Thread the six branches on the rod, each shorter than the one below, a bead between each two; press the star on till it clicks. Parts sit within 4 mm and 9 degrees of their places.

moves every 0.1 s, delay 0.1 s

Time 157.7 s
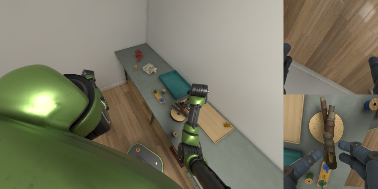C555 R584659344495600495432493427026t500478645i512521647m488521646e560645260 L376694388500600500447500415126t500575645i512426647m488426647e428635328

R541489477499502500500i500499500
R554499477499505500500t500504499i500496499m500497499
R562508479499506500500t500501500i500499500m500501500
R567516481500508500500t500503499i500497499m500498499
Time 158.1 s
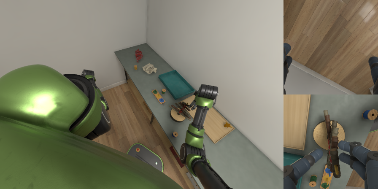C555 R599657337494600494429492430022t500480645i512519646m488520646e565645259 L376694388500600500447500415126t500575645i512426647m488426647e428635328

R569520482500508500500t500500501i500501500m500500501
R570522482500508500500
R570522482500508500500
R569523482500508500500
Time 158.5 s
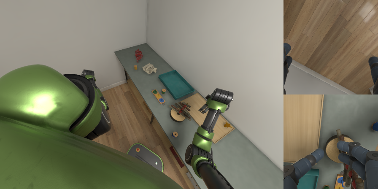C555 R620663332493600495424491436023t500480646i512519646m488520647e572645257 L375694388500600500447500415126t500575645i512426647m488426647e428635328

R569523483500508500500
R569524483500508500500
R569524483500508500500
R569526482500508500500
